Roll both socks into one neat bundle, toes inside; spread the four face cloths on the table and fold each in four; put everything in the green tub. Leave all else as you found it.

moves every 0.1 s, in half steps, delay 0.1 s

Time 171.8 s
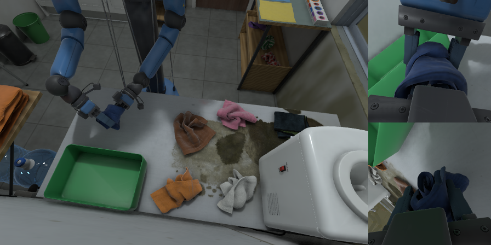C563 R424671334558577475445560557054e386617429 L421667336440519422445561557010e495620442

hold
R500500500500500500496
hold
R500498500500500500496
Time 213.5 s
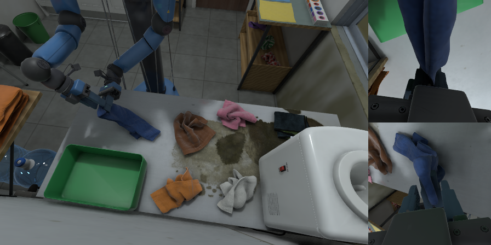C563 R416657348550586499414550502038e385617428 L419662344498500400587450498009e481620432

hold
hold
hold
R500500500500500500462
hold
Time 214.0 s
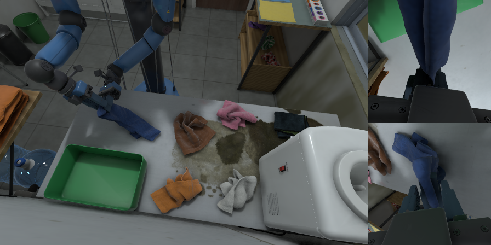C563 R416658348550586499414550502038e385617428 L419662344498500400587450498009e481620432

hold
hold
hold
hold
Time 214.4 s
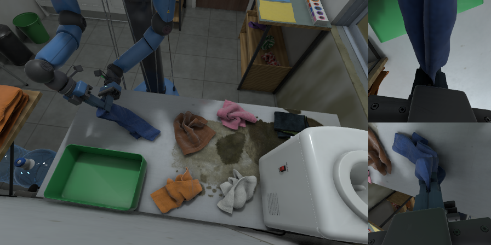C563 R416658348550586499414550502005e385617428 L419662344498500400587450498009e481620432

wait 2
R500498500
R502498502
R504498501
hold
R502498500
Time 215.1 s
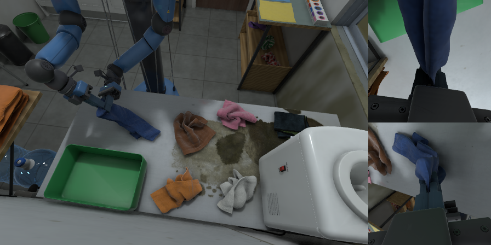C563 R417658348550587499413550502005e386617428 L419662344498500400587450499009e481620432

hold
L500500500500502498500
hold
hold
hold
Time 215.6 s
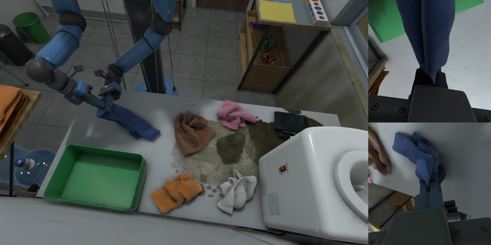C563 R417658348550587499413550502005e386617428 L419662344498500400586450498009e481620432

L498498500
R500496500
Re500512498 Le507514505
Re499524496 L500498500500500500500e514528507
Re501530496 Le518534509
